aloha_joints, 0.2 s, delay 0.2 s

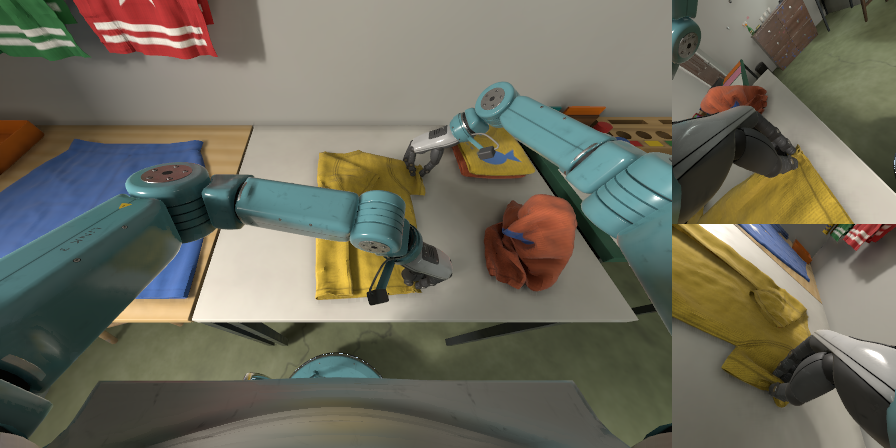R joints 85 34 -76 54 108 -64 -63, 643 -224 796, 0 0 -100, 32 95 0, 7, tips 15 33 125, 21 54 126, 4 55 125. L joints 82 2 -93 105 60 -56 15, 330 -161 796, 0 -1 -100, 1 100 -1, 2, tips 15 -37 125, 21 -52 126, 4 -54 126. Torso joints 203. Base. Head 0 57. Camera 182 0 1242, 54 0 -84, 0 -100 0
[1.430, 0.032, -1.618, 1.825, 1.040, -0.972, 0.264, 0.02, 0.015, -0.037, 0.125, 0.021, -0.052, 0.126, 0.004, -0.054, 0.126, 1.485, 0.599, -1.329, 0.936, 1.892, -1.119, -1.092, 0.07, 0.015, 0.033, 0.125, 0.021, 0.054, 0.126, 0.004, 0.055, 0.125, 0.203, 0.000, 0.000, 0.000, 0.000, 1.000]

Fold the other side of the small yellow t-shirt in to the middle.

[1.427, 0.044, -1.622, 1.833, 1.038, -0.971, 0.262, 0.00, 0.017, -0.053, 0.120, 0.020, -0.042, 0.122, 0.004, -0.047, 0.123, 1.482, 0.584, -1.329, 0.918, 1.890, -1.119, -1.098, 0.00, 0.015, 0.036, 0.125, 0.021, 0.047, 0.125, 0.004, 0.048, 0.126, 0.203, 0.000, 0.000, 0.000, -0.003, 1.000]
